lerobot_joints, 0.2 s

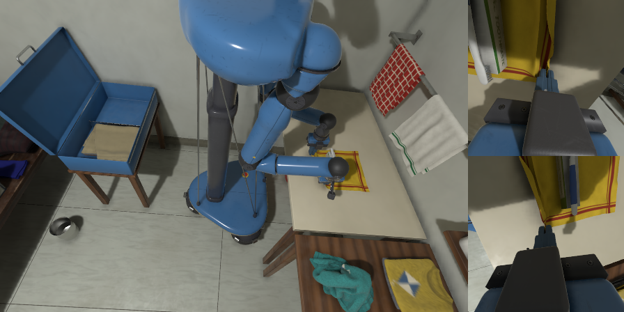R joints 12 -17 128 20 -98 -99, 372 -200 346, 26 29 -92, 96 0 28, 2. L joints -40 -2 108 -3 -103 -51, 358 -1 294, 7 0 -100, -100 0 -7, 3. Torso joints 666. Base. Camera -110 -730 1215, 6 58 -81, 99 4 10
{"right_j1.pos": 12.0, "right_j2.pos": -17.1, "right_j3.pos": 128.1, "right_j4.pos": 20.2, "right_j5.pos": -98.3, "right_j6.pos": -99.4, "right_grip.pos": 2, "left_j1.pos": -39.5, "left_j2.pos": -2.0, "left_j3.pos": 107.8, "left_j4.pos": -2.7, "left_j5.pos": -102.8, "left_j6.pos": -51.1, "left_grip.pos": 3, "t1.pos": 665.8, "forward.pos": 0.0, "left.pos": 0.0, "turn_left.pos": 0.0}

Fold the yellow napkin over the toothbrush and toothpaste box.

{"right_j1.pos": 12.0, "right_j2.pos": -17.0, "right_j3.pos": 128.1, "right_j4.pos": 20.1, "right_j5.pos": -98.5, "right_j6.pos": -99.3, "right_grip.pos": 0, "left_j1.pos": -39.3, "left_j2.pos": -2.0, "left_j3.pos": 108.3, "left_j4.pos": -2.7, "left_j5.pos": -103.0, "left_j6.pos": -51.3, "left_grip.pos": 2, "t1.pos": 665.8, "forward.pos": 0.0, "left.pos": 0.1, "turn_left.pos": 0.0}
